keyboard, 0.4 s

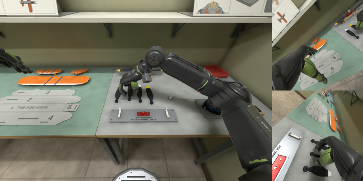R -33 350 349, 2 100 1, -98 1 18, 29, tips 15 25 125, 24 69 125, 7 69 125, -10 40 66, -21 39 60. L -368 176 229, 0 100 0, 0 0 -100, 96, tips 15 12 123, 21 -106 124, 4 -106 125, -13 -107 122, -28 -104 102. Base. Head 0 43. Camera 394, 0 68 73, 100 0 0

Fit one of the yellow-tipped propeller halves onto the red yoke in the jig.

R> f25 j1
